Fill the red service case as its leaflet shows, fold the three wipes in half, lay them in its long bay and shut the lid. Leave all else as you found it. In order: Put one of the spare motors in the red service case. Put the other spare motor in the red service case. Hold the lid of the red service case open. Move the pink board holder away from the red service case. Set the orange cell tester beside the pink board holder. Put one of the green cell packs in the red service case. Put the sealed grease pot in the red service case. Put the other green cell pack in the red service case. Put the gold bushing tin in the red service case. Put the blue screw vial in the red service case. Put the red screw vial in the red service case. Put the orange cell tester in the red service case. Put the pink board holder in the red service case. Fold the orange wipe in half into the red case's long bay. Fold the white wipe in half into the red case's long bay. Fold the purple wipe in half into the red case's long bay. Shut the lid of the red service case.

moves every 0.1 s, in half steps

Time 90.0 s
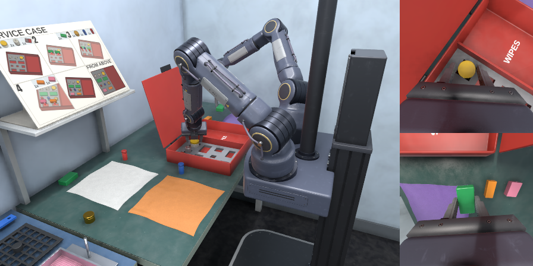C525 R527635632500600500406500535039e587533606 L491648564497582557600500505052e495536485

R486496444 L490422474500500500508
R485496441 L478436459502494499500
R481498438500502500500 L468456442502488499512
R481498438 L457476425500484500500
R484498439 L453488416500482500505
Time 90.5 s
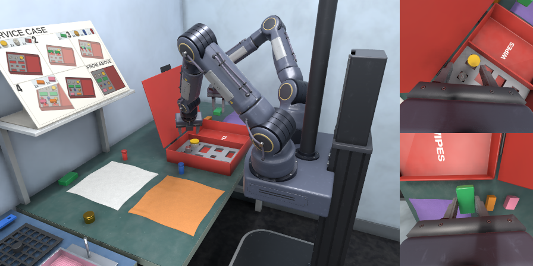C525 R522635618500600500407500537039e584530603 L484634552493582557599500512065e499526469

R484498439500502500500 L448494412502482499500
R484498439 L450494411502482499504
R485498441 L448494412501482502500
R485498441501502502500 L448496412501482502505
R485498441 L448498414500482500500
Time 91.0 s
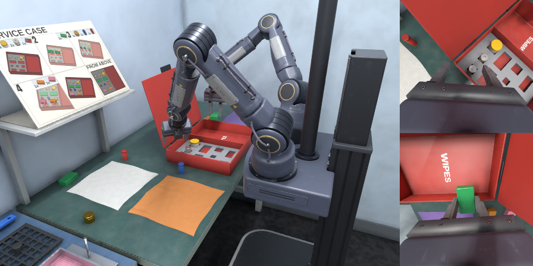C525 R518635602500600500408500539039e580528599 L470633529484581556596500528079e498525449

R485498441500502500500 L442498417500482500504
R483498442 L435502429503480501500
R483498442 L425506441504476503500
R484498439500502500500 L414512451504474503500
R485500441 L409514459504474505505
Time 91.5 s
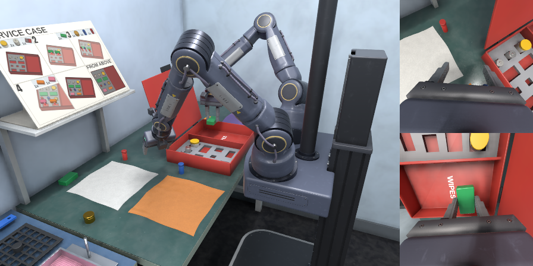C525 R513635586500600500408500540039e573527596 L451634511472580553589500547083e496528437

R485500441 L404516462504472505500
R486498443498502501500 L403516465504472505500
R485498441e471506490 L401516466504472505500
R485498441500502500500e468506489 L406518466504472505505
R485498441e468506484 L406518466504472505500
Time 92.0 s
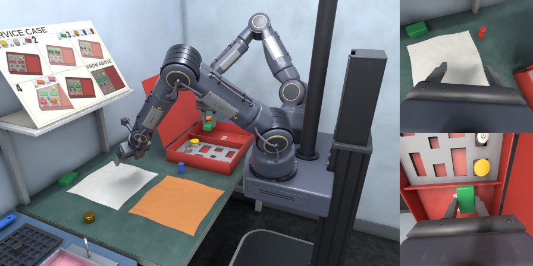C525 R509635571500600500409500541039e566527592 L425639502456576548574500567093e489536436

R485498441500502500500 L406516466504472505503
R486500443 L404516471504472505500
R486502447 L401516479504472505500
R486510453500502500500 L402518490504474505500
R491518462 L404516500502474504500
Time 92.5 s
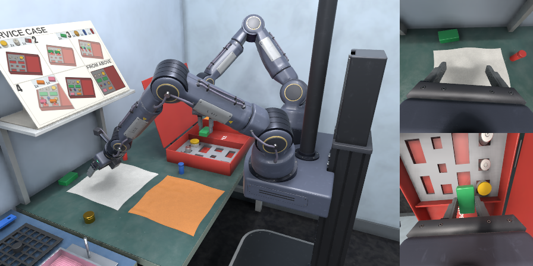C525 R504636557500600500410500543039e557528586 L399644495443573538555499583096e481547443

R495530471 L404518504499474503500
R498540481 L405516510500476504500
R498546492 L410516512502476504500
R501544497 L421512511501478502500
R502536499 L441508511501484502500
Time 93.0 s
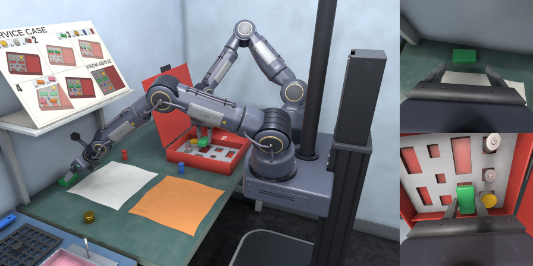C525 R503647552500600500410500543039e549533584 L374649497435572526536499593096e475562464

R502524499 L460504508499490503500
R502510499 L481500502499494503500
L496498502
hold
R503498501
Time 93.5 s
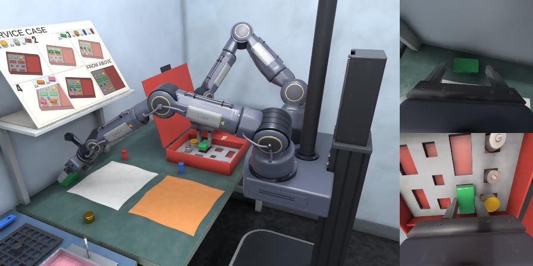C525 R503650552500600500410500543039e547535584 L369650498433571522531500595096e474568470

hold
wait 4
R502500499
R504506500
R504508500
R504508500
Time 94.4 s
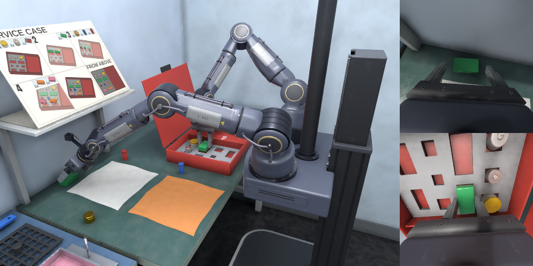C525 R503652552500600500410500543039e546535584 L369650498433571522531500595096e474568470

R503506501
R503506501
R500504500
R502506499
R502506499
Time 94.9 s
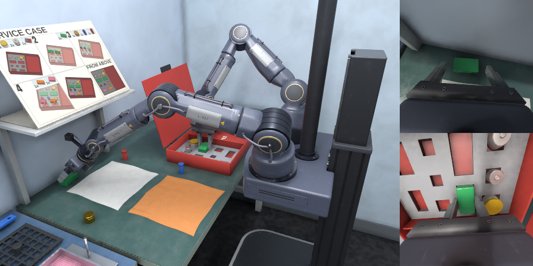C525 R503654552500600500410500543039e545536584 L369650498433571522531500595096e474568470

R503506501
R500506500
R502506499
R502506499
R503506501
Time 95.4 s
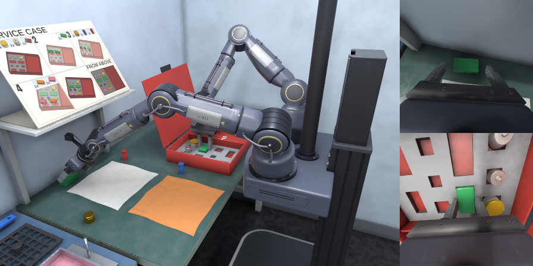C525 R503655552500600500410500543039e544537584 L369650498433571522531500595096e474568470

R502498499
R503498501
hold
hold
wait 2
R502498499501500502507
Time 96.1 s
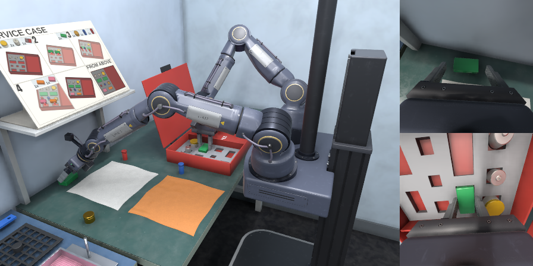C525 R503655552500600500410500543039e544537584 L369650498433571522531500595096e474568470

hold
hold
hold
hold
hold
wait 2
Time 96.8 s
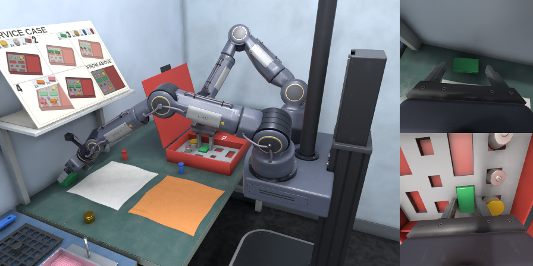C525 R503655552500600500410499543046e544537583 L369650498433571522531500595096e474568470

R503474501
R503448501500500500503
R503426507
R504422518
R508436540
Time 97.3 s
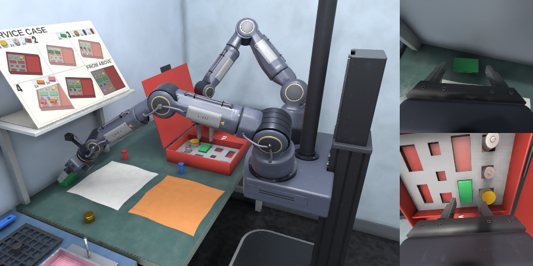C525 R504642554499600500410499543049e553530585 L369650498433571522531500595096e474568470

R512458561
R514480584497502499500
R515492595
R517498600500502500500
R517498600
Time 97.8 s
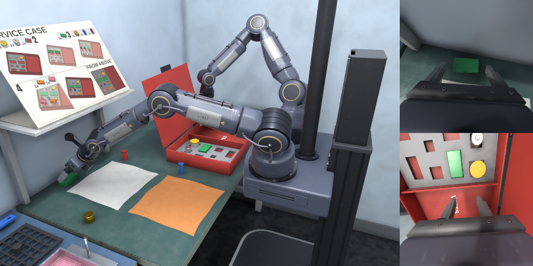C525 R507636575500600499410500544049e566528593 L369650498433571522531500595096e474568470

R516498601
R517498600500502500500
R517498600
R517498599
R516498601
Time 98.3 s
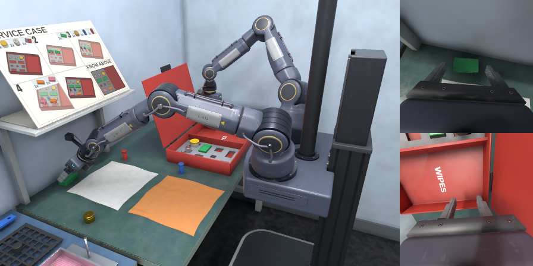C525 R511636602500600499411500545049e574530600 L369650498433571522531500595096e474568470

R516498603502502499500e519524531
R517498600
R514500598500502500500
R506508590
R495518587500502500500
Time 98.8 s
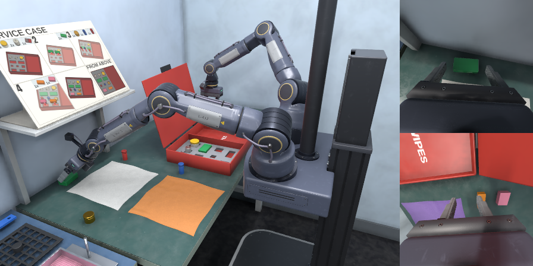C525 R514636628500600499411501546049e578537607 L369650498433571522531500595096e474568470

R482532573502504499500
R474540557503504501500
R475536541
R482524527501502502500
R490510511
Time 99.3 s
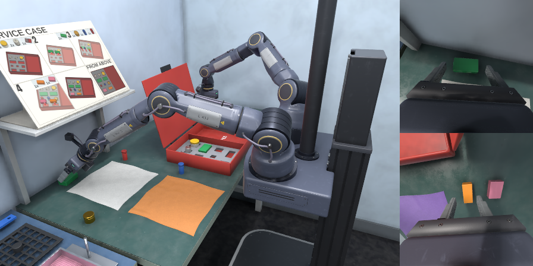C525 R509645643500600499412500548049e571549613 L369650498433571522531500595096e474568470

hold
hold
R502498499
hold
L498502501
L496508500500500500497
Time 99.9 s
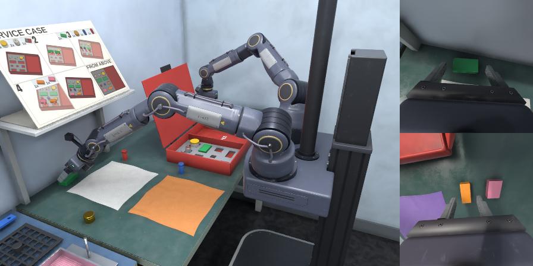C525 R508645643500600499413500549049e571550613 L368651498433571522531500595096e474568470

L491512500
L489514501
L490514503
L490516503500500500497
L490512503
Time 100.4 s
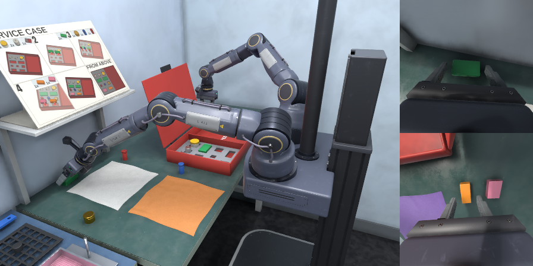C525 R508645643500600499413500549049e571550613 L365655499433571522531500595092e472575471

L492512502
L494508501
L496506500
hold
hold
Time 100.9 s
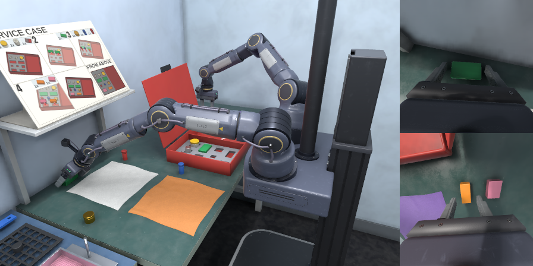C525 R508645643500600499413500549049e571550613 L364657500433571522531500595092e472580471

hold
L504498498501500502497
L504498498501500502496
L502498499
hold
hold
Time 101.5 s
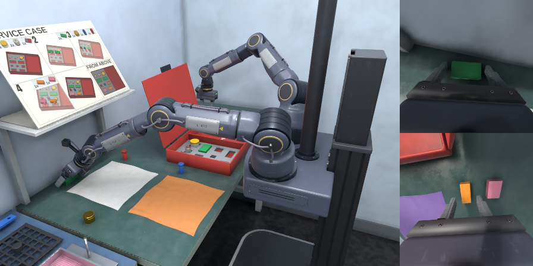C525 R508645643500600499413500549049e571550613 L364657500433571522531500595092e472580471

hold
hold
L502498499500500500497
hold
L504498498500500500497
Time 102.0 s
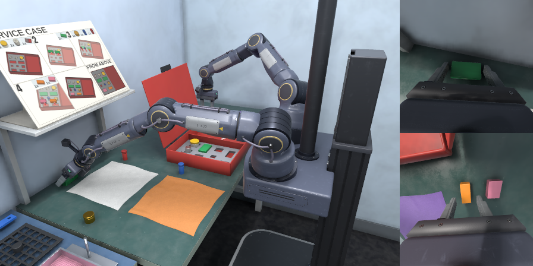C525 R508645643500600499413500549049e571550613 L364657500433571522531500595085e472580471

hold
L501498497500500500497
hold
L501498497500500500497
hold
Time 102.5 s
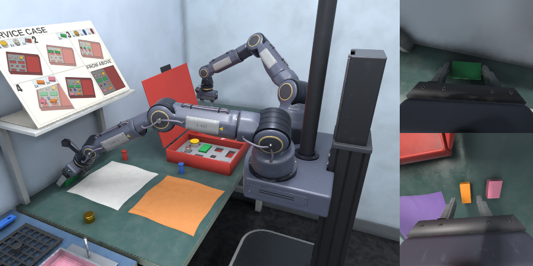C525 R508645643500600499413500549049e571550613 L364657499433571522531500595076e472580471

L502498499500500500497
hold
L504498498500500500497
hold
L502496499500500500497
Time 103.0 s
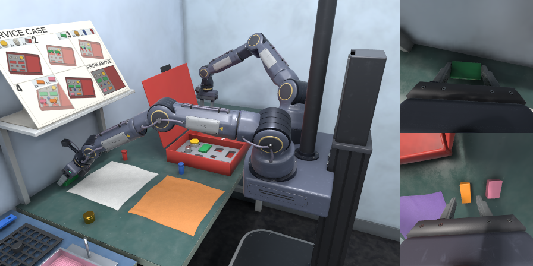C525 R508645643500600499413500549049e571550613 L364657499433571522531500595070e472580471

hold
L502498499
hold
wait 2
L516480492
L532462483
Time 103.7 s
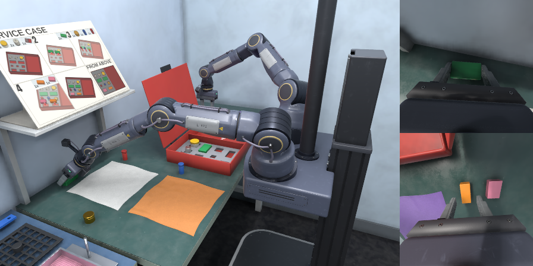C525 R508646643500600499413500549049e571550613 L365656499433571522531500595070e472578471

L549450468
L560460453
L565470442
L566482435
L564490431
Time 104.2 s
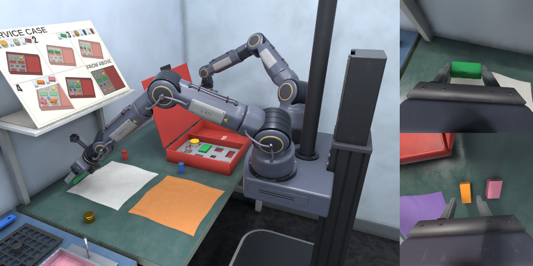C525 R508645643500600499413500549049e571550613 L379647487433571522531500595070e477554458

L565492428
L566492430
L567492428
L567492428
L565492428
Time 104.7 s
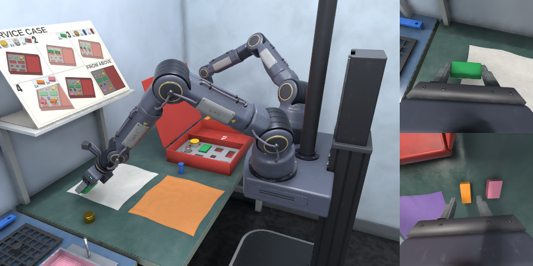C525 R508645643500600499413500549049e571550613 L397645468433571522531500595070e484544436

L565492428
L564494431
L566498430
L570502429
L569504431
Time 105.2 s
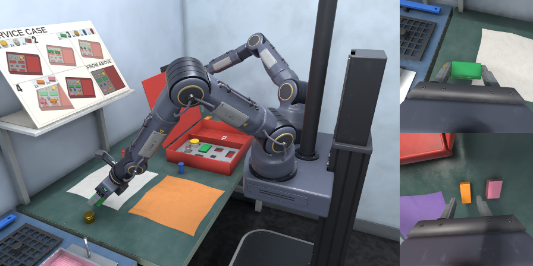C525 R508645643500600499413500549049e571550613 L414645450433571522531500595070e495540415

L565504433
L563510436
L552514446
L534518468
L515520486
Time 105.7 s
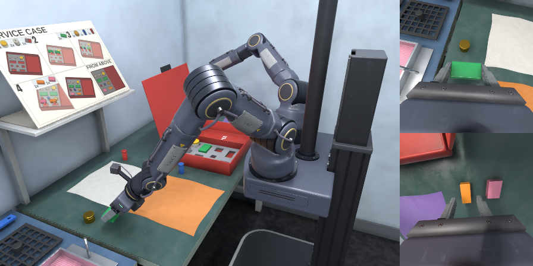C525 R508645643500600499413500549049e571550613 L428648435433571522531500595070e506542400

L508526494
L505530493
L507530492
L508526494
L506520495
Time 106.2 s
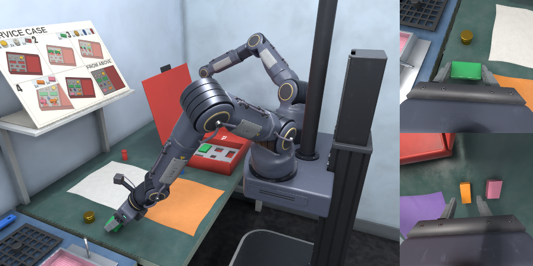C525 R508645643500600499413500549049e571550613 L430655434433571522531500595070e504548397

L504512498
L502504499
L502500499
hold
hold
L502500499501500502522
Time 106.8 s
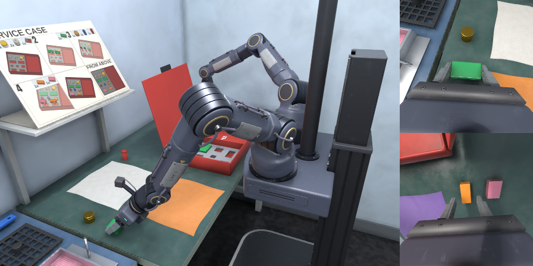C525 R508645643500600499413500549049e571550613 L430657434433571522531500595070e504549397

hold
hold
hold
hold
hold
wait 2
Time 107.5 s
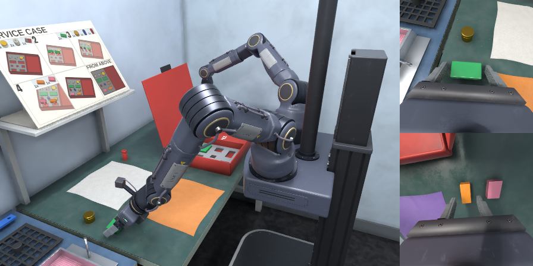C525 R508645643500600499413500549049e571550613 L430657434433570522531500595092e504550396

L504482500497504490500
L504464500494508483497
L503446501490514476500
L505446502489518472500
L505460502488524479500
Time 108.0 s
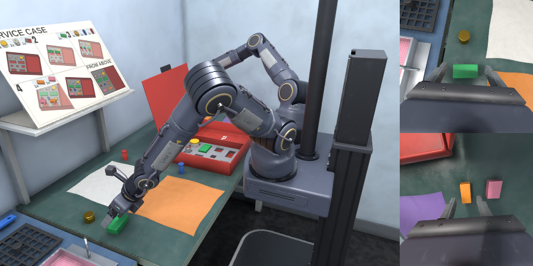C525 R508645643500600499413500549049e571550613 L431648434447582523540500592089e507538403

L503482501487530486497
L502492499486534489500
L503494501487534491497
L504494503487534491500
L503496501487534491497
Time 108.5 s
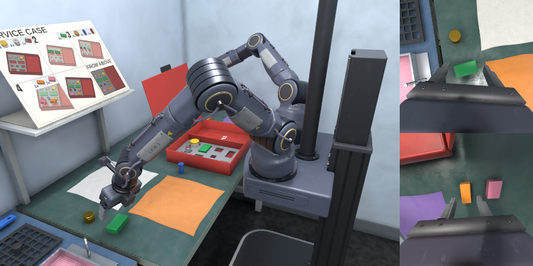C525 R508645643500600499413500549049e571550613 L431645434464590525565505576083e507538403

L501496502487536491500
L502496499487536491497
L501496502487534491500
L503496501487534491497
L503496501487534491500
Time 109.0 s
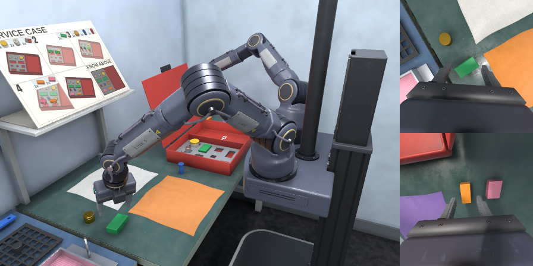C525 R508645643500600499413500549049e571550613 L431645434479595523586506550074e503541404

L501496497486534489497
L502498499486534489500
L504498498487534491497
L503498496487536491500
L501500497487534491497
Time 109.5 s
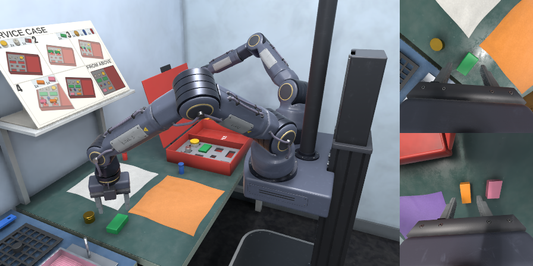C525 R508645643500600499413500549049e571550613 L431644434495599515598502520068e498544406

L502502499488534494500
L499502498488536499500
L499506498489536501500
L499510498489536501497
L501512497491532500500
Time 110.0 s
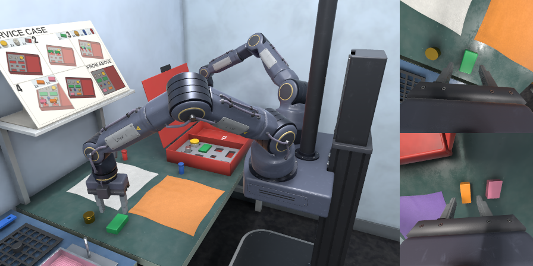C525 R508645643500600499413500549049e571550613 L431646434501600505599500488062e494547409

L503512496492530502500
L502510499494524501500
L503506501496516502500
L502502499498508501500
hold
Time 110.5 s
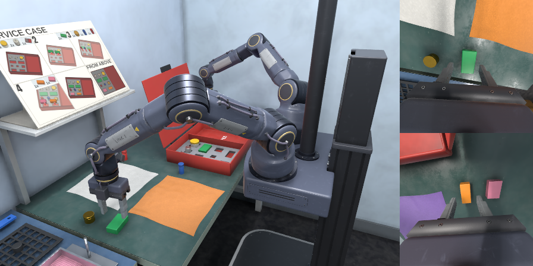C525 R508645643500600499413500549049e571550613 L431648433500600500595500469062e493548410

hold
hold
L502504499500500500497
L503512501500500500496
L504522500
L504526498
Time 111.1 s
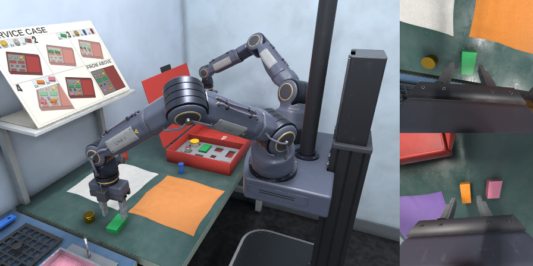C525 R508645643500600499413500549049e571550613 L431651433501600500595499469058e492549410

L504526498499500503497
L504522498
L504516500500502500497
L502510499
L502504499500500500500
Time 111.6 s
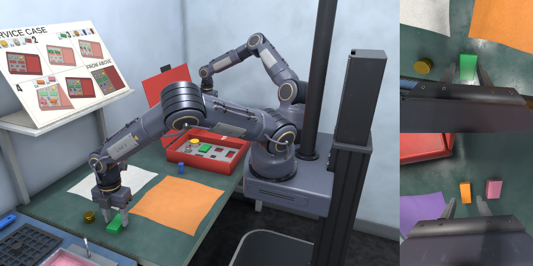C525 R508645643500600499413500549049e571550613 L432657433500600500595500468052e491552410

hold
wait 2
L502498499500500500497
L502498499500500500496
hold
hold
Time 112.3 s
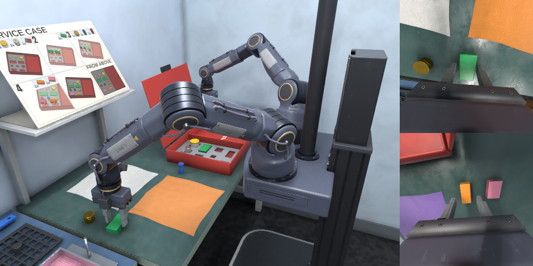C525 R508645643500600499413500549049e571550613 L432657433500600500595500468048e491552410

L502498499500500500497
hold
L502500499500500500497
hold
L500498500501500502497
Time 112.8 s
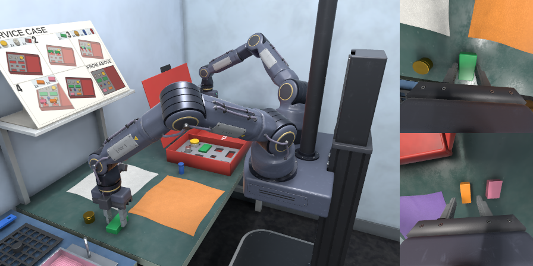C525 R508645643500600499413500549049e571550613 L432657433500600500595500468039e491552410

hold
L503498501500500500497
hold
hold
hold
L502472499
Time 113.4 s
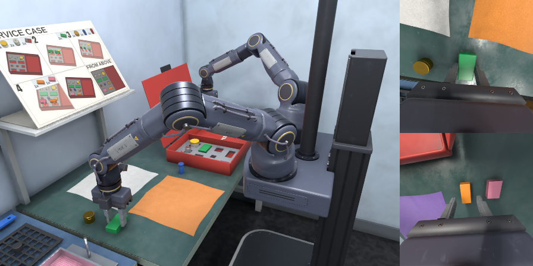C525 R508645643500600499413500549049e571550613 L432657433500600500595500468039e491552410

L503446501
L507428510
L518430524
L532444547500502500500
L546468567500504500500
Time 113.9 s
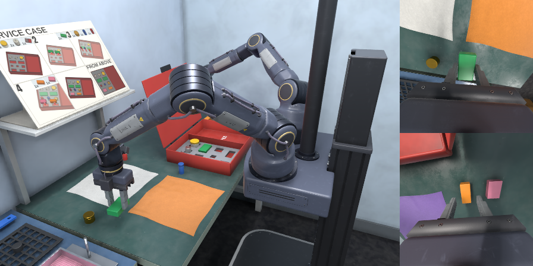C525 R508645643500600499413500549049e571550613 L435642438500600500595500468039e496541412

L555482582500506500500
L558486583500506500500
L558488583
L557488586500504500500e500484527
L557488586500506500500
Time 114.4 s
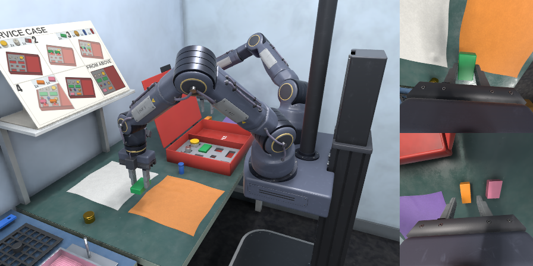C525 R508645643500600499413500549049e571550613 L449638460499600500593500464039e498534419

L559486585
L559486585502504499500
L559488585502506499500
L555488582
L556488584500504500500
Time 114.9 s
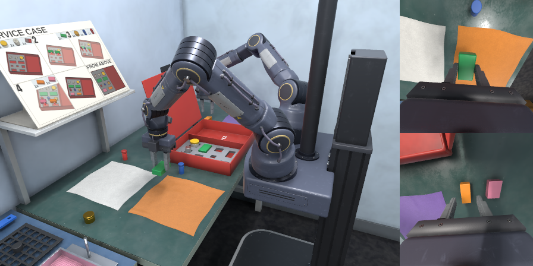C525 R508645643500600499413500549049e571550613 L464635483499600500592500460039e497530429

L557488586500506500500
L557490586e481504547
L556492584
L552494586502502499500
L552494588
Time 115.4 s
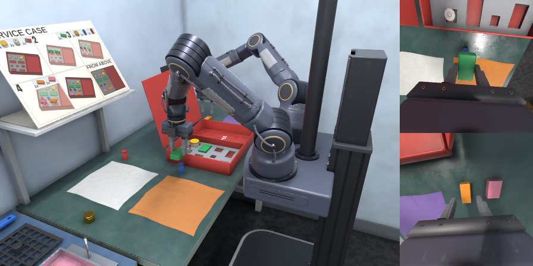C525 R508645643500600499413500549049e571550613 L478633505499600500590500457039e493530443

L552496590
L552498586
L549500583500500500500
L533512555
L517528525
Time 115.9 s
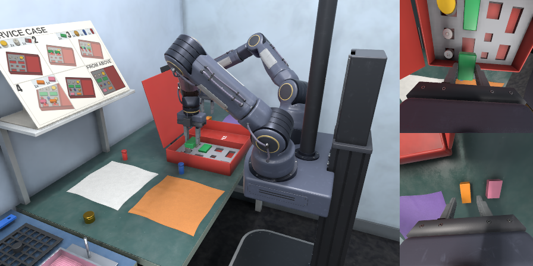C525 R508646643500600499413500549049e571550613 L491634527499600499590500457039e491533461

L507542510e481528525
L508550512e478534528
L511552513
L511546513
L506532508
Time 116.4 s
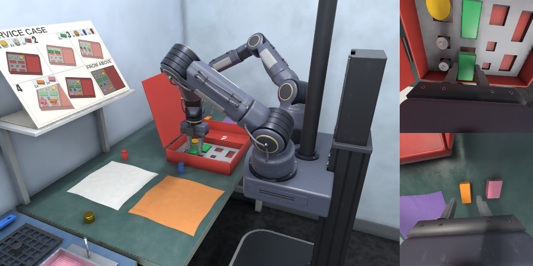C525 R508646643500600499413500549049e571550613 L493647531500600500590500457039e486540469

L504522505
L503510501
hold
hold
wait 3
L498498496
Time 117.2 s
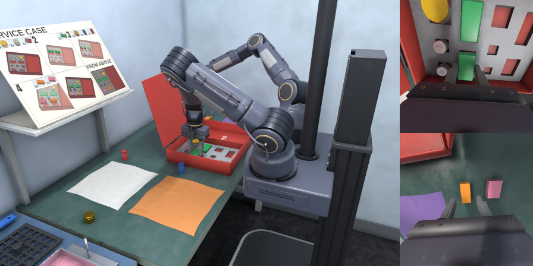C525 R508646643500600499413500549049e571550613 L493650531500600500590500457039e486542471

hold
hold
hold
L501502497
L503506496
L503508496
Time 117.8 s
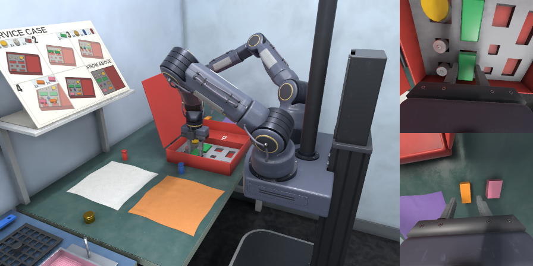C525 R508646643500600499413500549049e571550613 L493651531500600500590500457039e486542471

L503506496
L501506497
L501506497
L499506498
L501506497
